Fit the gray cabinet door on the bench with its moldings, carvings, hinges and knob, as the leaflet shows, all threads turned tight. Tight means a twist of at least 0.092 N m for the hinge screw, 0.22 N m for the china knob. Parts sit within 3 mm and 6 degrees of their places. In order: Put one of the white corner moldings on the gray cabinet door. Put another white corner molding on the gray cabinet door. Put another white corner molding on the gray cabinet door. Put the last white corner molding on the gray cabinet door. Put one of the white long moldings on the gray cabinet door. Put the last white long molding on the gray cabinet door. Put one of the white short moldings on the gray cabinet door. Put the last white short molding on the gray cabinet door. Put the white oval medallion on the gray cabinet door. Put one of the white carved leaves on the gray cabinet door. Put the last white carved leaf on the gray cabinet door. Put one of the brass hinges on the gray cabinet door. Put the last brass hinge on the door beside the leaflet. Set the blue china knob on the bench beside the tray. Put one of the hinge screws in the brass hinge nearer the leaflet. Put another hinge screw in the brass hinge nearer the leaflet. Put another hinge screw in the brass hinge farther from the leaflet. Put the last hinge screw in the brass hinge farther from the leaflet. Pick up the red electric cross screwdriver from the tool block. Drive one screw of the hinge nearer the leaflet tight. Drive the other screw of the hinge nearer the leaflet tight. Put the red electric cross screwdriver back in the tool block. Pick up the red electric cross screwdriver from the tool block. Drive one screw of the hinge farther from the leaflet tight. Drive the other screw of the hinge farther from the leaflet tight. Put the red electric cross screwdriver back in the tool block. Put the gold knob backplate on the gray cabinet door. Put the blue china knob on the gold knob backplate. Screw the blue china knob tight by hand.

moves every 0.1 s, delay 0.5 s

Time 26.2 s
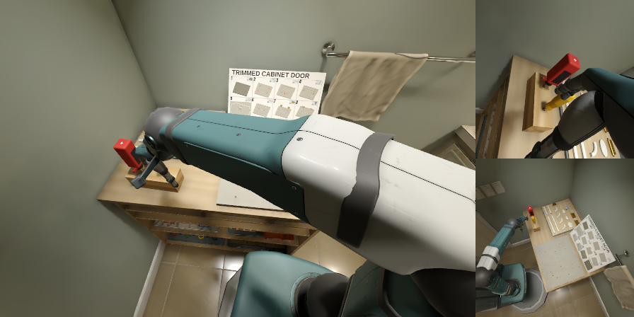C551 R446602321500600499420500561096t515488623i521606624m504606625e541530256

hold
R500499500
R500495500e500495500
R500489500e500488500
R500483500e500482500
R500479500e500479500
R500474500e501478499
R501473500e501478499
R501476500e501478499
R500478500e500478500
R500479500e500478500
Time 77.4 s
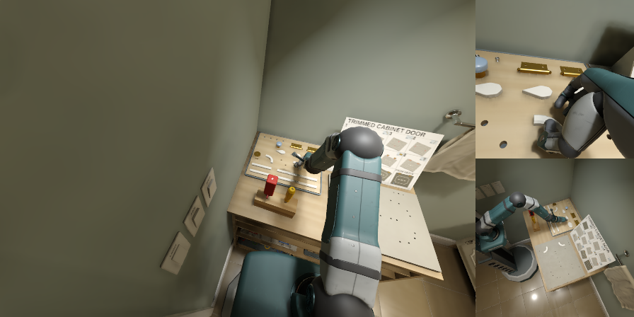C551 R585701405469590532573500569012t518528607i517566608m507544574e571579324

hold
Rt500505499i501495500
hold
Ri501495500
Rt500502500i500495500
Ri500495500
Rt500501500i500495500
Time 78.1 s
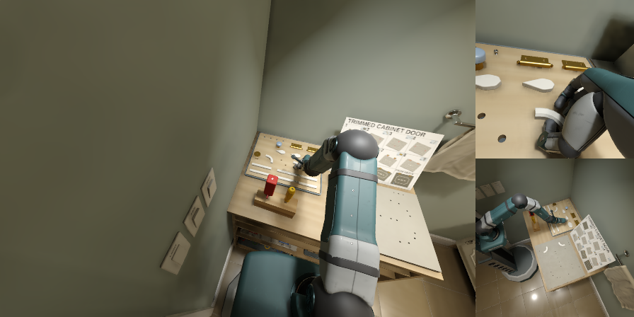C551 R585704405469590532573500569011t518528607i517566608m507544574e571582325

Rt500499499i500499499
Rt500501498i500498498m500500498
Rt501504497i501497497m500500497
Rt501504498m500500497
Rt501505498i501495498m500500497
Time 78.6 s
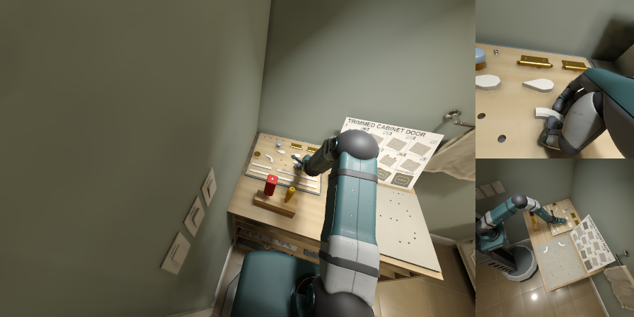C551 R585704405469590532573500569003t518533606i518559608m507544574e571582325

Rt500504499m500500497
Rt500502499i500497499m500500497
Rt500501499m500500497
hold
R500499500
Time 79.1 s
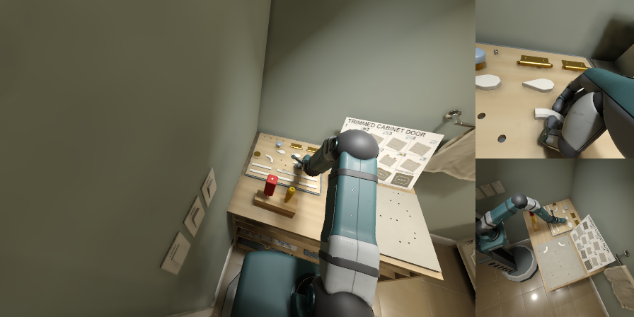C551 R585704405469590532573500569002t518534606i519559607m507544571e571582325

R500495500
R500490500
R500486500
R506485495500501500500
R516486487499502499500
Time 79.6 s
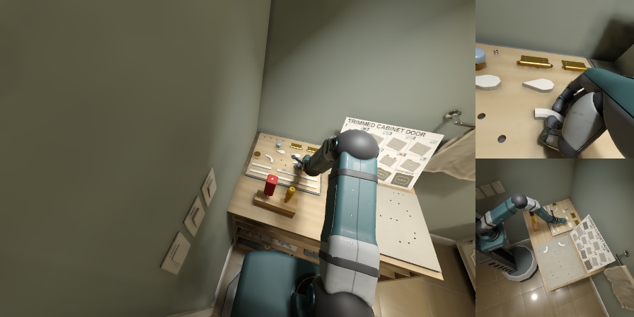C551 R585704405469590532573500569003t518534606i518559608m507544567e571582325

R527489478499504499500
R536493470499506499500
R540495466498507499500
R542496464498508499500
R544497463498509499500t500502499
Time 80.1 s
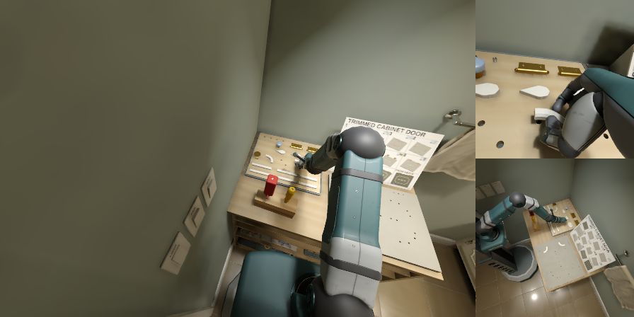C551 R587698403470590532573500568003t518534606i518559608m507544567e571577323

R544497463499509499500i501496499m500501499
R544498463499509499500
R545498462498509499500t500503498i501496498m500501498
R545498463498509499500
R545499462498510499500m500500498
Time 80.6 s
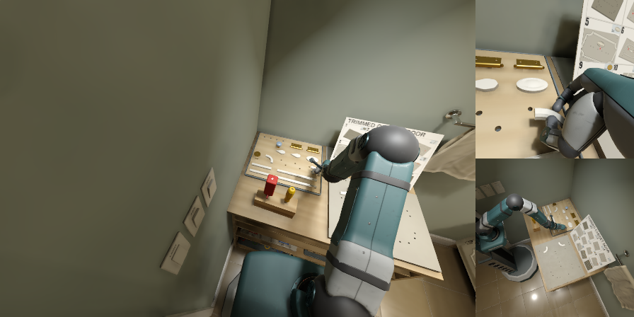C551 R608695386476591534582500557003t518534606i518559608m507544567e582569314

R545500462498510499500t500504498i501495498
R545500462498510499500i500496498
R545499462498510499500t500503498m500500499
R545499462499510499500
R545500462499510499500
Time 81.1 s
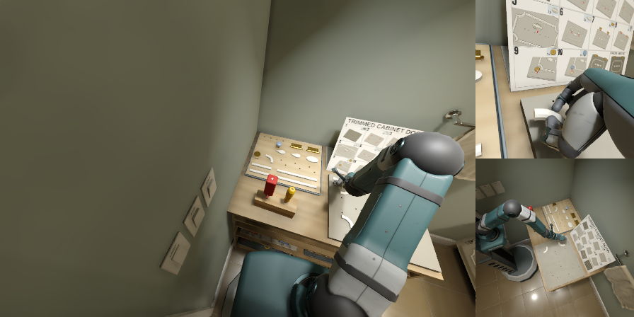C551 R631694366484592535591500542003t518534606i519558608m507545564e593566305

R544501462498510500500t500501499i501497499m500500501
R544501462498509500500m500500502
R544502462498509499500m500500503
R544502462498509499500t500502499i500497498
R544502462498509500500m500500501
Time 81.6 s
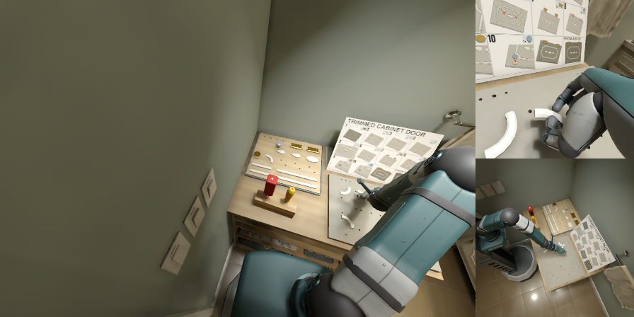C551 R652694349491593535596500527003t518534606i518558608m507545563e601566296

R542502464498508500500i500496498m500500499
R539504467499507500500t500503498
R533504471499506499500i501496498m500500498
R527504476499505499500
R521504481499503500500
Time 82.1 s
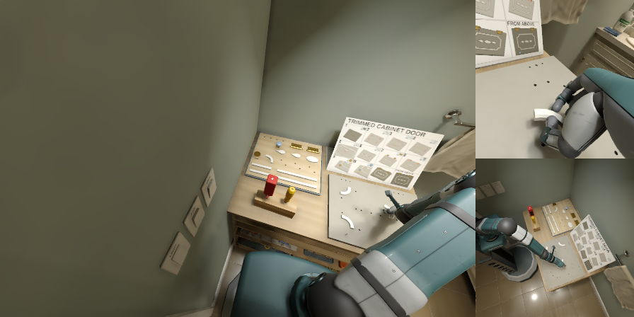C551 R675695330496594533599500511003t518533606i518558608m507545566e611568286

R515506486499503500500t500501499i500498499
R509507490m500500502
R505508495
R501509499
R500508500
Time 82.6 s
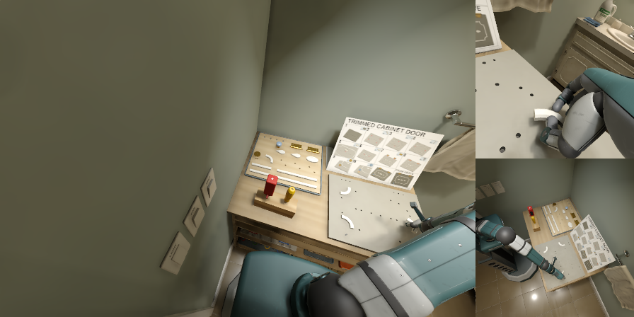C551 R692697316500595531600500500003t518534606i519558608m507545564e618573278

R500505500
Rm500499501
Rt500502499i501496498
hold
Rt500503499i501495498m500501498
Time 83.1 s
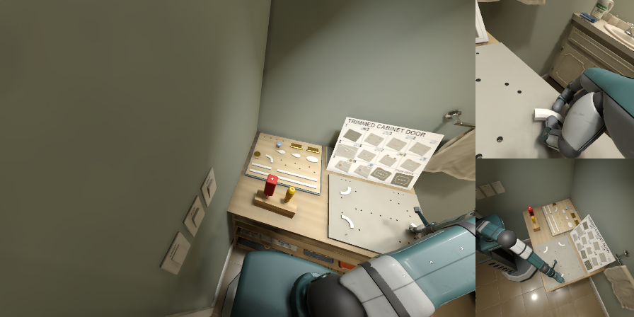C551 R695701313500595531600500498003t518534606i518558608m507545566e621578277

R500501500i501494497
R501499501t500504498m500501498
R500499500m500500498
R498499496t500504498
R497500494t499502499i500497499
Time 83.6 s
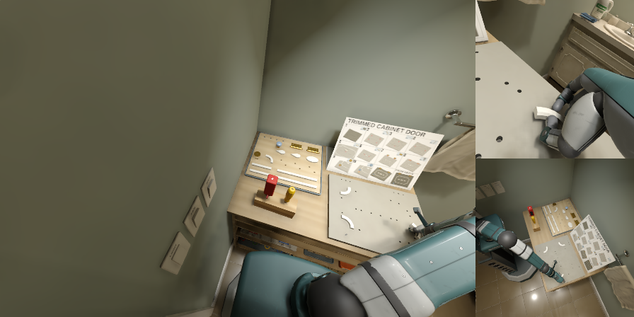C551 R696701313501595531600500498002t518534606i518559608m507544566e622578277

R498502496t499501499m500500501
R499503499500500500500t500501499m500500503
R499504500
R499504499t500502499i501496498
Rt500503499m500500499
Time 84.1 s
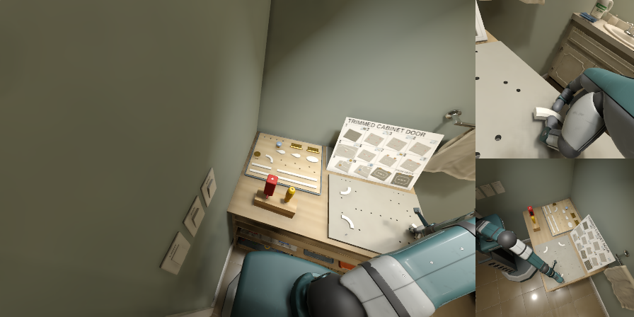C551 R695701312501595530600500497003t518533606i518558608m507545563e621578276

Ri501495497
Rt499504498m500500498
Ri501494497
R500501500m500500499
R501500500
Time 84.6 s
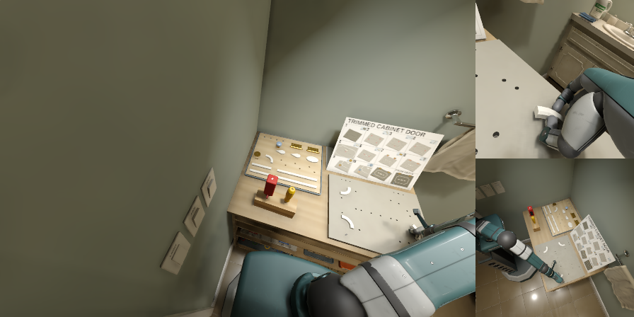C551 R695702311501595530600500497003t519533606i518559608m507545566e622578276

R502499500m500500499
R501499500
R500500500i501495498
R500502500t499502499i500497499
R500503500m500500502
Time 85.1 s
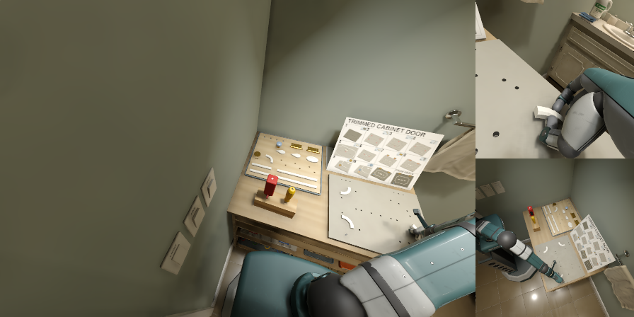C551 R695701311501595530600500497003t518533606i518558608m507545564e622578276

R499504499
R499504500i501496498
R499504500t500503498
Ri501495497m500500499
Rt500504498i501494497
